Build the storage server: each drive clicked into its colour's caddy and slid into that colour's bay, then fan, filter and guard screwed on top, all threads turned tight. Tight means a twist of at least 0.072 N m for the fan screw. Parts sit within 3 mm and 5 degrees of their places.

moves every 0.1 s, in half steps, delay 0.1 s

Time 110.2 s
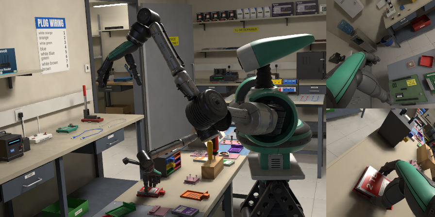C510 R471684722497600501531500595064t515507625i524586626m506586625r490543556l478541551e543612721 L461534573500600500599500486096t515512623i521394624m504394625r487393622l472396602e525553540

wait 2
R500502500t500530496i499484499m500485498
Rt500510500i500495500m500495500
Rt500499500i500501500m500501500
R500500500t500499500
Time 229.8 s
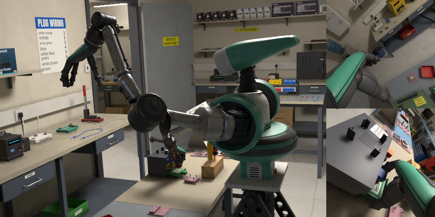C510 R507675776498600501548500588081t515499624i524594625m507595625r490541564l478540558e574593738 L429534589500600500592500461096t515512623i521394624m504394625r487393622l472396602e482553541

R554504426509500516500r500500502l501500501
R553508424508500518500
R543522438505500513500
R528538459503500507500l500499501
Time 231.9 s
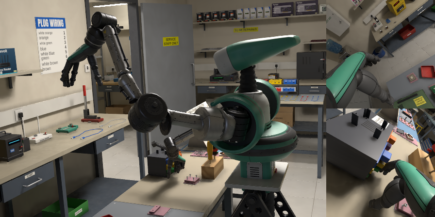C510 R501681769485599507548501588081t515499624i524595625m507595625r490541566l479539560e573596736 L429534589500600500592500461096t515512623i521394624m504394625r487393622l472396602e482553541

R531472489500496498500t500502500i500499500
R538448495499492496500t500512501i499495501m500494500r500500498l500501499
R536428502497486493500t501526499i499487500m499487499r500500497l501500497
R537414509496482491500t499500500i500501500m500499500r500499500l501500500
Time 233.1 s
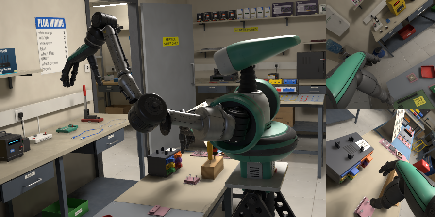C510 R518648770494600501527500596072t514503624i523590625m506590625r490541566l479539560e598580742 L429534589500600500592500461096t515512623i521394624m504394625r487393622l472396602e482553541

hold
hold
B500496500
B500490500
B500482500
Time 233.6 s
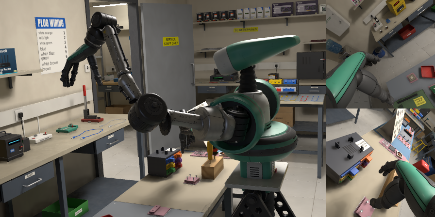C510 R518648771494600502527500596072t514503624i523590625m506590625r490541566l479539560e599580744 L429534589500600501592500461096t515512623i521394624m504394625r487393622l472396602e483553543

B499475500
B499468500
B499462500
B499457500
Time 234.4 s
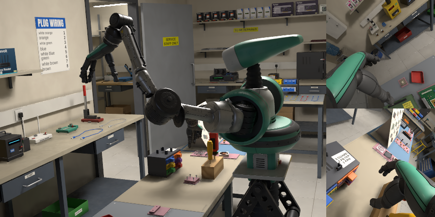C510 R531648799494600502527500596072t514503624i523590625m506590625r490541566l479539560e612580774 L442534618500600500592500461096t515512623i521394624m504394625r487393622l472396602e497553573

B499443500
B499443500
B499445500
B499448500
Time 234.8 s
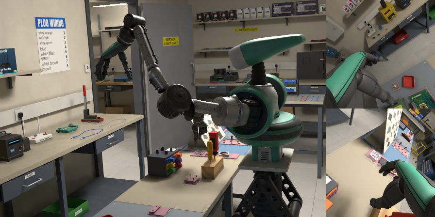C510 R541648822493600501527500596072t514503624i523590625m506590625r490541566l479539560e622580796 L452534640500600500592500461096t515512623i521394624m504394625r487393622l472396602e507553595

B499451500
B499455500
B499460500
B499465499
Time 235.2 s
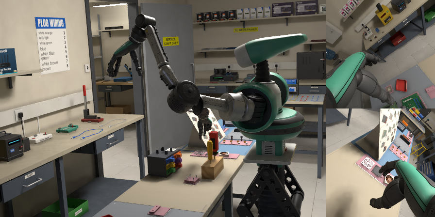C510 R550648840493600501527501596072t514503624i523590625m506590625r490541566l479539560e630580813 L461534659500600500592500461096t515512623i521394624m504394625r487393622l472396602e515553612

B499471499
B500478500
B500485501
hold
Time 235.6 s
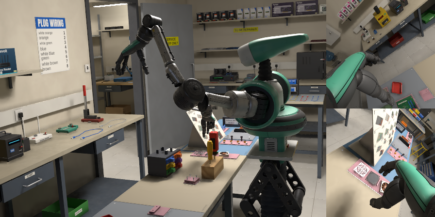C510 R555649851493600501527501596072t514503624i523590625m506590625r490541566l479539560e634580822 L466533670500600500592500461096t515512623i521394624m504394625r487393622l472396602e519553621

hold
hold
hold
hold
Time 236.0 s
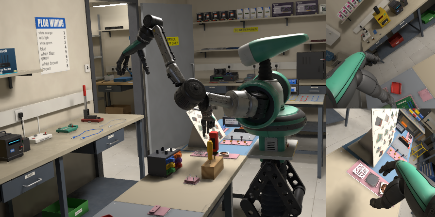C510 R554648850494600501527500596072t514503624i523590625m506590625r490541566l479539560e634580823 L465534669500600500592500461096t515512623i521394624m504394625r487393622l472396602e519553622

hold
hold
hold
hold
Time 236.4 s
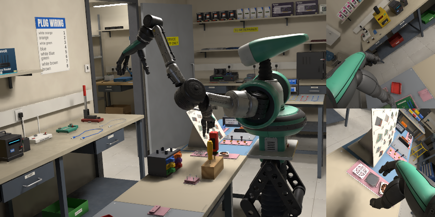C510 R555648851494600501527501596072t514503624i523590625m506590625r490541566l479539560e635580823 L466534670500600500592500461096t515512623i521394624m504394625r487393622l472396602e519553622

R518512502500498498500
R541530510500494498500
R564546515499492496500
R578554518499490496500
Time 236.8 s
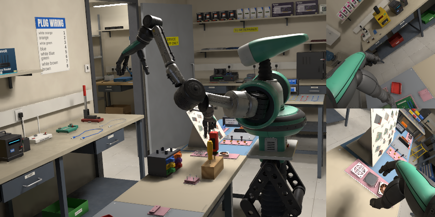C510 R560652852495600501524500597072t514503624i523590625m506590625r490541566l479539560e640579822 L465534669500600500592500461096t515512623i521394624m504394625r487393622l472396602e519553622

R582558519499490496500
R578556518499490496500
R566548515499492496500
R556540513501492496500
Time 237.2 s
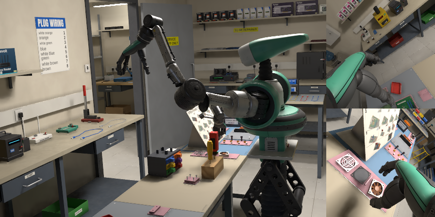C510 R576664856498600500517500599072t514503624i523590625m506590625r490541566l479539560e649577820 L466534670500600500592500461096t515512623i521394624m504394625r487393622l472396602e519553622

R545530510500494498500
R535524508500496498500
R518512504
R506504501
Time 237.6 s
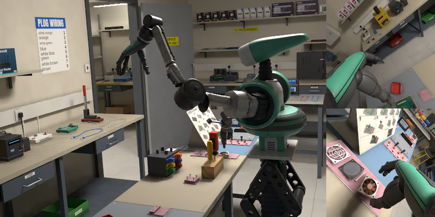C510 R585671858500600500513500599072t514503624i523590625m506590625r490541566l479539560e653575819 L466534669500600500592500461096t515512623i521394624m504394625r487393622l472396602e519553622

hold
hold
R494522501
R489544504
R491556504498500500500
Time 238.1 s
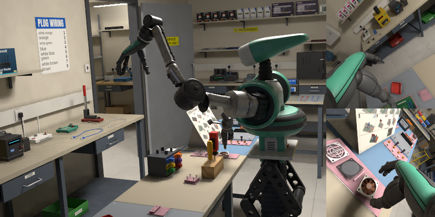C510 R585674858500600500514500599072t514503624i523590625m506590625r490541566l479539560e650578820 L466534669500600500592500461096t515512623i521394624m504394625r487393622l472396602e519553622

R495554503
R496542501
R498528500
R500514500
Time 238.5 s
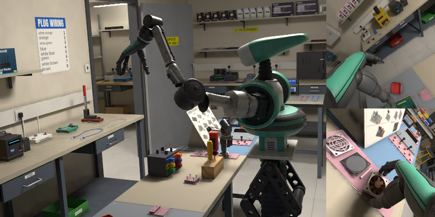C510 R583684859500600499514501599072t514503624i523590625m506590625r490541566l479539560e645582821 L465534670500600500592500461096t515512623i521394624m504394625r487393622l472396602e519553622

hold
hold
hold
Rt501504500i500496500m500497500
Rt501510500i500491500m500492500
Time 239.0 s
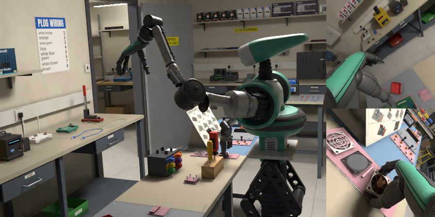C510 R583685859500600500514500599071t515504624i523590625m506590625r490541566l479539560e645582821 L466534669500600500592500461096t515512623i521394624m504394625r487393622l472396602e519553622

Rt500513500i500487500m500488500
Rt500503500i500498500m500499500
Rt500512500i500495500m500497500r500500499l500500499
Rt501522497i499491499m500493498r500500497l501500497
Rt502527496i499487499m500488498
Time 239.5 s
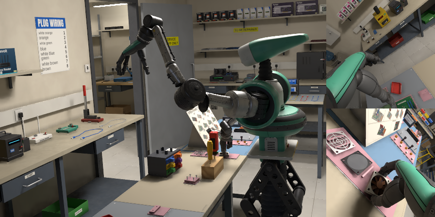C510 R583685859500600500514500599057t515512624i524583625m506583625r490541565l478539559e645582821 L466534669500600500592500461096t515512623i521394624m504394625r487393622l472396602e519553622

Rr500500497l501501497
Rt502527495i499484498m499486497r500500497l501500498
Ri499485498m499487498l500500498
Rr500500497l500500498
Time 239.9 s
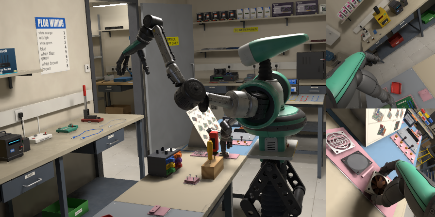C510 R583685859500600499514501599055t515513624i524582625m506582625r490540561l479539555e645582821 L466534669500600500592500461096t515512623i521394624m504394625r487393622l472396602e519553622

R500496500l500500498
R500486500
R498470500t503527495r500501497l500501498
R493452494
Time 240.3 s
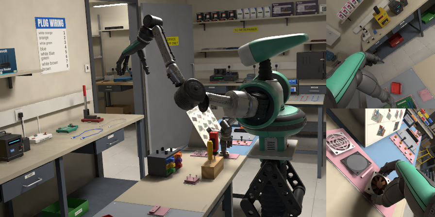C510 R583682859500600500513500599055t515513624i524582625m506582625r490541559l479540553e646581821 L465534670500600500592500461096t515512623i521394624m504394625r487393622l472396602e519553622

R475436484
R453428471
R435418462r499501499l500501499
R426412456
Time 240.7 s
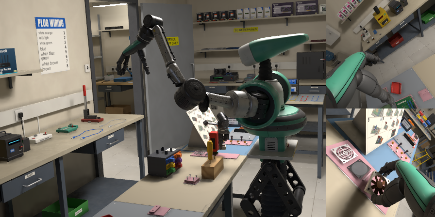C510 R575667853500600500514500599055t516513625i524582625m506582625r490541557l478541552e647579821 L466534669500600500592500461096t515512623i521394624m504394625r487393622l472396602e519553622

R418412454500496500500
R413418451500490500500
R406430445500480500500e449508509
R401444440500470500500e437504508
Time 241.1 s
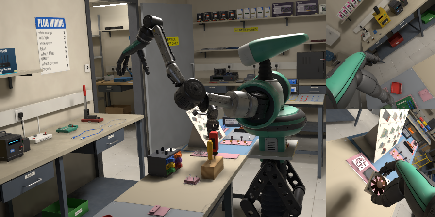C510 R557650843500600500506500600055t516513625i524582625m506582625r490542556l478542551e639580822 L466534669500600500592500461096t515512623i521394624m504394625r487393622l472396602e519553622

R396464437500458500500e433506505
R390480435500448500500e434512501
R390492435500442500500e435516497
R388498435500438500500
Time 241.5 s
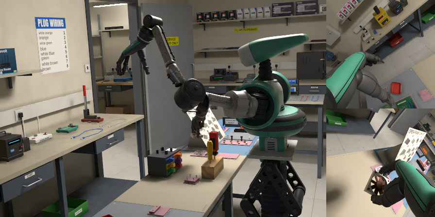C510 R534645829500600500471500596055t516513625i524582625m506582625r490542556l478542551e625582823 L465534669500600500592500461096t515512623i521394624m504394625r487393622l472396602e519553622

R388500435500438500500
R390500435500438502500
R397500439500442502500
R408500446500448502500
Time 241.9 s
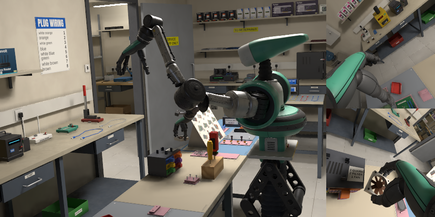C510 R511645816501600500433500574055t516513625i524582625m506582625r490542556l478542551e610585820 L465534669500600500592500461096t515512623i521394624m504394625r487393622l472396602e519553622

R420500455500456502500t501527495r500501500
R433500462500462502500
R450500470500470502500e464496488
R464500479500478502500e474496490
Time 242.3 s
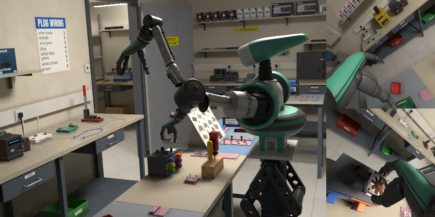C510 R497645807501600500415500552055t515513625i524582625m506582625r490543556l478542551e600586816 L465534669500600500592500461096t515512623i521394624m504394625r487393622l472396602e519553622

R480500489
hold
hold
hold
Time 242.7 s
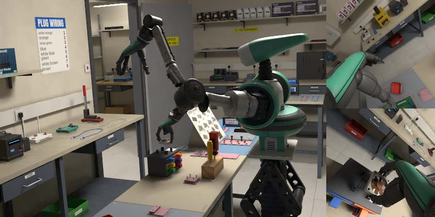C510 R494645805500600500412500548055t515513625i524582625m506582625r490543556l478542551e598586815 L465534669500600500592500461096t515512623i521394624m504394625r487393622l472396602e519553622

R496506489494500499500
R488512479489500495500
R485516474487500495500
R489516477487502495500
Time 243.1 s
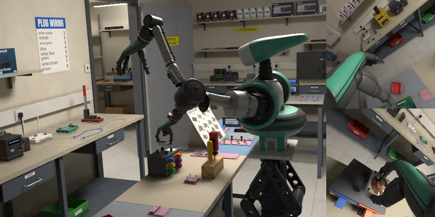C510 R492647802502600494412505548055t515513625i524582625m506582625r490543556l478542551e596587814 L466534669500600500592500461096t515512623i521394624m504394625r487393622l472396602e519553622

R493516488491500496500
R498514501495500497500
R501512506496500499500
R501510504
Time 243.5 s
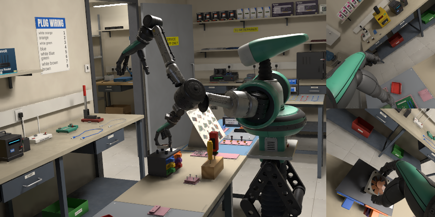C510 R492650800505599488413510548055t515513625i524582625m506582625r490543556l478542551e594589813 L465534669500600500592500461096t515512623i521394624m504394625r487393622l472396602e519553622

R501506504
R501506504
R500506500509500496500
R499506498516500491500
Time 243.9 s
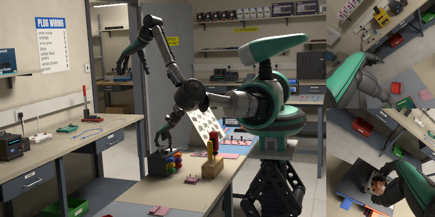C510 R492652801506599490413510548055t515513625i524582625m506582625r490543556l478542551e594589812 L466534669500600500592500461096t515512623i521394624m504394625r487393622l472396602e519553622

R496504499512500493500
R494502501505500497500
R498504500506500508500
R503508497509500516500
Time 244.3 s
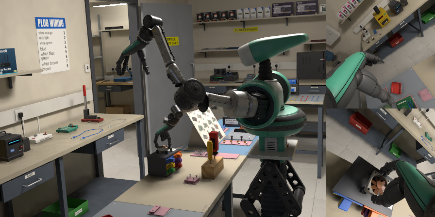C510 R491653801507600497413508548055t515512625i524581625m506582625r490543556l478542551e592589811 L465534669500600500592500461096t515512623i521394624m504394625r487393622l472396602e519553622

R505514497
R505518497503500505500
R502516499
R500514498500500500500
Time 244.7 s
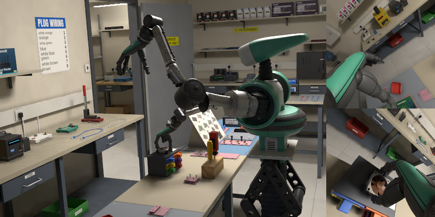C510 R491656801501600500413501549055t515512625i524581625m506582625r490543556l478542551e594591812 L465534670500600500592500461096t515512623i521394624m504394625r487393622l472396602e519553622

R500508498
hold
R502500500
hold
hold
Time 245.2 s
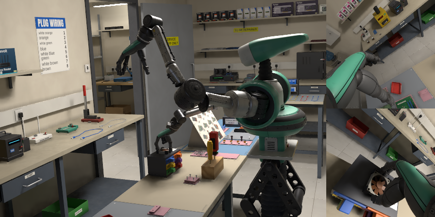C510 R491657800501600500413501549055t515512625i524581625m506582625r490543556l478542551e594592812 L465534669500600500592500461096t515512623i521394624m504394625r487393622l472396602e519553622

hold
hold
R502500499
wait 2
Rt501514499i499493500m500494499
Rt500499500i500499500m500499500
Ri500501500m500501500
Rt500498500i500501500m500501500
Rt500498500i500502500m500502500
Rt500497500i500502500m500502500
Rt500492500i500508500m500508500r500499502l500499503
